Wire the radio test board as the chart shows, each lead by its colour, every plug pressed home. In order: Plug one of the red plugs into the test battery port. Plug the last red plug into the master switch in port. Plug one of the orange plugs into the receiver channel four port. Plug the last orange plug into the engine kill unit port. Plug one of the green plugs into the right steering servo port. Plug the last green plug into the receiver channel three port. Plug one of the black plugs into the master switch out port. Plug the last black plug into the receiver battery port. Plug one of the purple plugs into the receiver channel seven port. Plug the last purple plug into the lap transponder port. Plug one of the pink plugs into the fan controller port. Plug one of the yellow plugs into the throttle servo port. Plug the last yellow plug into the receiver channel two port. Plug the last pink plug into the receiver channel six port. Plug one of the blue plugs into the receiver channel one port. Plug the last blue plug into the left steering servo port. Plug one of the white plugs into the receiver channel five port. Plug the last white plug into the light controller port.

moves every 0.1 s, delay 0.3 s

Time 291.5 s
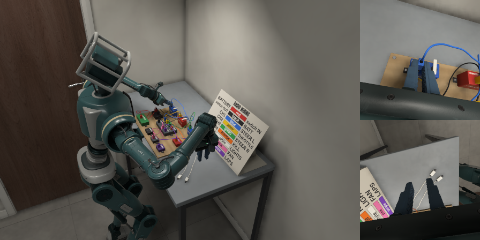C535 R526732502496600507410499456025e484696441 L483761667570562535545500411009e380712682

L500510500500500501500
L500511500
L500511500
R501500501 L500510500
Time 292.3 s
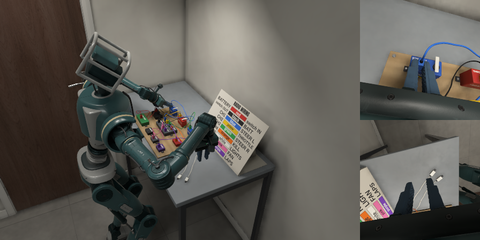C535 R525732502496600507410500456025e484696441 L482763667571561536545500411009e380713682

hold
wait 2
L501502501499500501500
L500503500498500502500
hold
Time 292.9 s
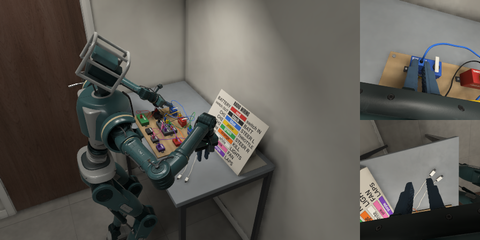C535 R525732502496600507410500456025e484696441 L482763667571560536545501411009e380713682

hold
hold
L500500500500500500500
hold
hold
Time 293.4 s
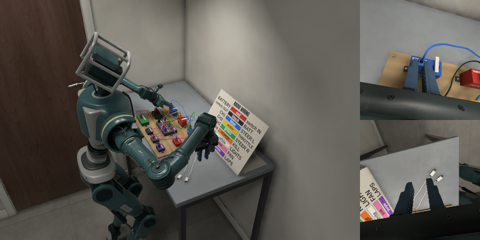C535 R526732502496600507410500456025e484696441 L482763667571561536545500411009e380713682

hold
R498504503497502501500 L500500500500500500516
R495508506494505502500 L499500500
R492515511487511503500 L494499497499500501500
R489521515482515504500 L487495493
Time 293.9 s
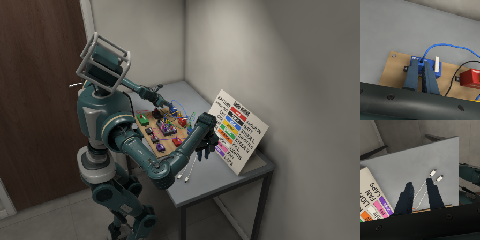C535 R525732502496600505410498457025e484696441 L482763667571561536545500411009e380713682

R487524519478518504500 L477483490
R486525519476519503500 L471471489501499502500
R486526520474520501500e536493546 L479461502501492510500
R487526520474519500500e533486552 L489459517500485519500
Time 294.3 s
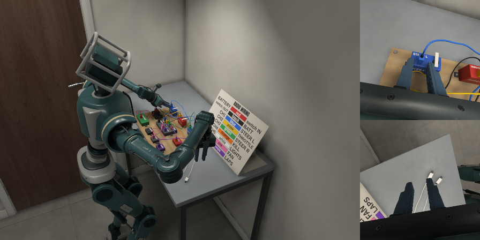C535 R521741509489598483404486478025e495694450 L477760664570562535545500411025e375711682

R487527519474518498500e529483557 L481465523497484526500
R487527517474517496500e525490561 L465473521492487529500
R488527512475515494500e519501555 L451478515486493527500
R491527506477513494500 L446481511481500524500
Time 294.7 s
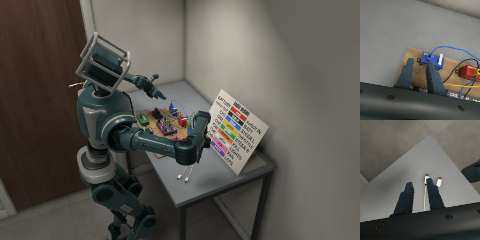C535 R515752517480585451402483512025e509690473 L468745668547577544558511419025e378705683

R495521501484509496500 L450483511478507521500
R497514499492504498500 L460482512478511516500
R499508499497501499500 L473487510483510510500
L484492507489507505500
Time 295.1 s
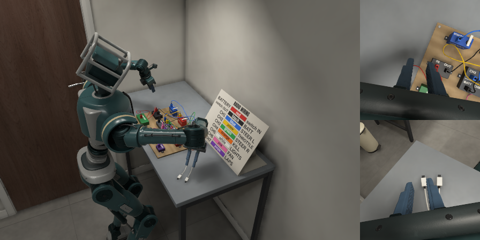C535 R511763521474566430406499534025e515693492 L445735674513597518553508415025e368700681

L493497504
hold
hold
hold
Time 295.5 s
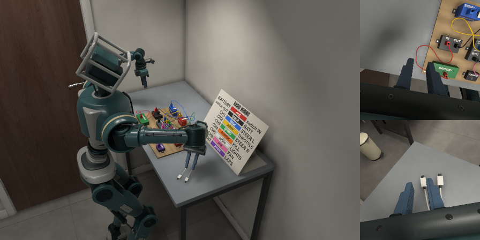C535 R511765520474565429406500534025e515694494 L439732677508600503545499411025e363699680

R497505495501501500500
R494511490
R493519489502501499500
R494524491502501499500
R497522494
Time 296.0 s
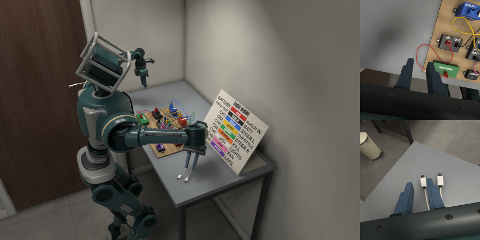C535 R510766519474566430406500535025e515695492 L439732677508600504545500411025e363699680

R499516497
R499510499
R499506500
hold
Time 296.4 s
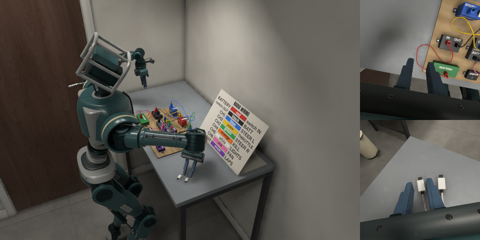C535 R509776516474567431407500536025e515699490 L439732677508600504545500411025e363699680

hold
R500500500501500500475
hold
hold
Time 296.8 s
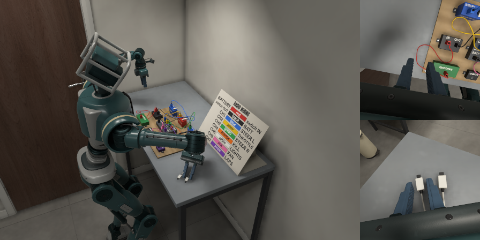C535 R508777516474567431407500536025e515700491 L439732677508600504545500411025e363699680

hold
hold
hold
R501493502
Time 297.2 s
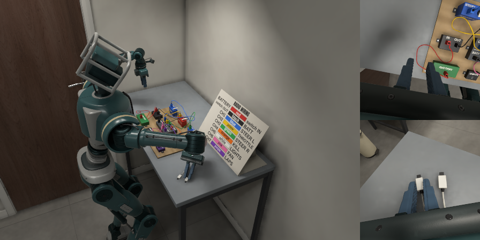C535 R508777516474568432407500536013e515700490 L439732677508600504545500411025e363699680

R501484505501500498500
R499471512506499494500
R496461520512497490500
R492456529518496486500
R489457536522495484500e492469488
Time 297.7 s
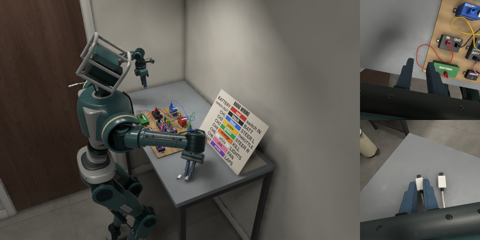C535 R508773517475570433407501536013e515696488 L439732677508600504545500411025e363699680

R486461542524493485500
R484466547525492487500
R482475550525491489500 L500500500
R481482553525490490500
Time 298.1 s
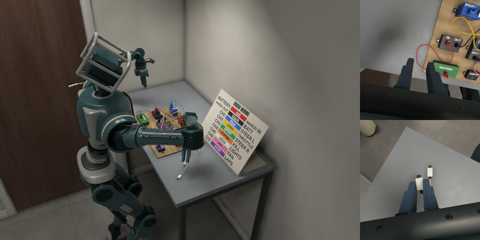C535 R504752533500591459405513529013e512683483 L439732677508600504545500411025e363699680

R480488556525489492500e502492516
R480493557525488495500e503497518
R480498557524487498500e505504518
R480501557523486499500e506509520
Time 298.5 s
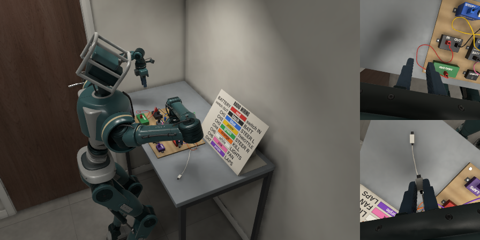C535 R497744552517598491404518523013e511678488 L439732677508600504545500411025e363699680

R479501558522484501500e507513520
R479501558521483503500e506517521
R480502558519482504500e506520523
R480503558517481506500e505522525
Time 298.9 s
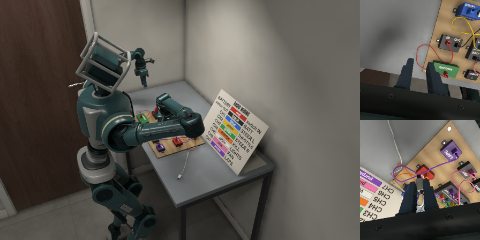C535 R488742576518594528402516509013e513681497 L439732677508600504545500411025e363699680

R480503558515480507500
R480507557513479508500
R482518551510480509500
R485530543508481510500
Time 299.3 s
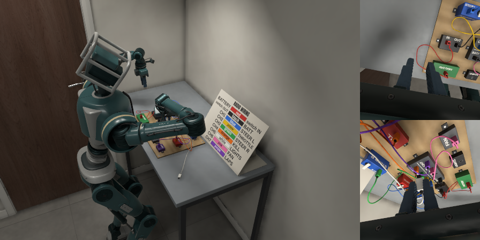C535 R478743600501584553401510486013e515689508 L439732677508600504545500411025e363699680

R490538528505487507500
R495540515503493503500e496529513
R498530506501497501500e497518507
R499518503e498509505
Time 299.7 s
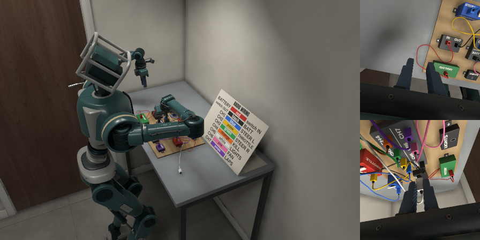C535 R471751620473575560409500459013e514704519 L439732677508600504545500411025e363699680

R500508501
R501503500
hold
hold
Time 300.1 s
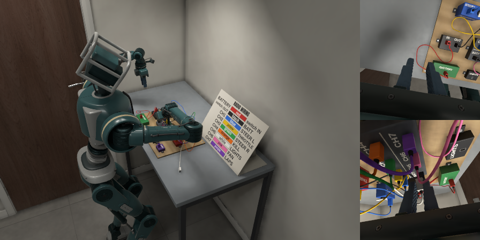C535 R470762623470574560411500455013e514709521 L439732677508600504545500411025e363699680

hold
hold
hold
hold
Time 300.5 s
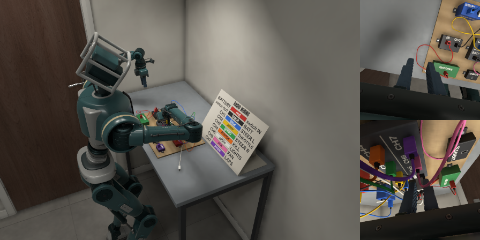C535 R470762623470574560411500455013e514709521 L439732677508600504545500411025e363699680

hold
hold
hold
hold
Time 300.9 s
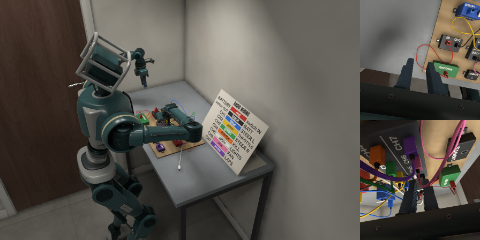C535 R470762623470574560410500455013e514709521 L439732677508600504545500411025e363699680

hold
hold
hold
hold
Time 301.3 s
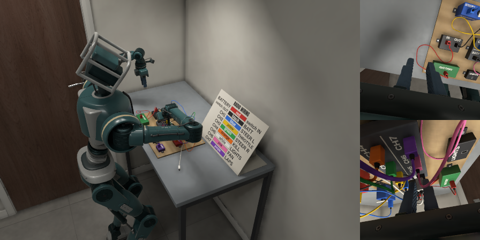C535 R470762623470574560410500455013e514709521 L439732677508600504545500411025e363699680

hold
hold
hold
hold
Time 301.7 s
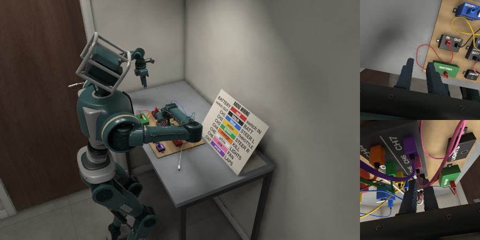C535 R470762623470574560411500455013e514709521 L439732677508600504545500411025e363699680

hold
hold
hold
hold
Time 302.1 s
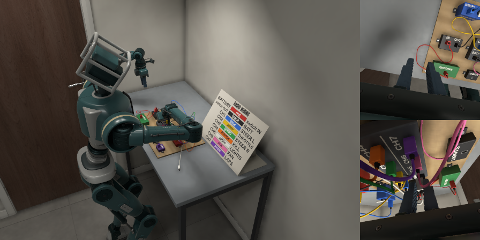C535 R470762623470574560411500455013e514709521 L439732677508600504545500411025e363699680

hold
hold
hold
hold
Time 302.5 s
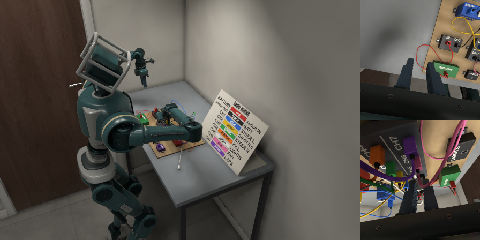C535 R470762623470574560411500455013e514709521 L439732677508600504545500411025e363699680

hold
R499503498
R498507495
R499509495501500500500
